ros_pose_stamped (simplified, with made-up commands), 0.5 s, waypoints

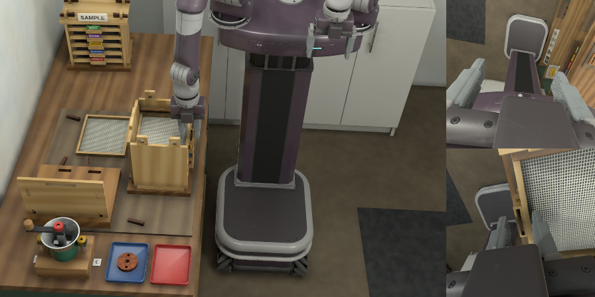R 375 -289 178, 0 6 -100, 0 -100 -6, 32. L 274 86 413, 0 0 -100, 0 -100 0, 94. Base. Camera 1657 -195 1457, -69 0 -72, -3 100 3
right_pose: {position: {x: 0.3751, y: -0.2892, z: 0.1777}, orientation: {x: -1.000, y: 0.000, z: 0.000, w: 0.028}}
right_gripper: {position: 0.0323}
left_pose: {position: {x: 0.2740, y: 0.0863, z: 0.4128}, orientation: {x: -1.000, y: 0.000, z: 0.001, w: 0.001}}
left_gripper: {position: 0.0940}
base: {forward: 0.0000, left: 0.0000, turn_left: 0.000}

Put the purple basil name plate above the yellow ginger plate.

right_pose: {position: {x: 0.3512, y: -0.2302, z: 0.1919}, orientation: {x: -0.997, y: 0.003, z: 0.072, w: 0.009}}
right_gripper: {position: 0.0203}
left_pose: {position: {x: 0.2734, y: 0.0869, z: 0.4128}, orientation: {x: -1.000, y: 0.000, z: 0.001, w: 0.000}}
base: {forward: 0.0001, left: 0.0000, turn_left: 0.000}
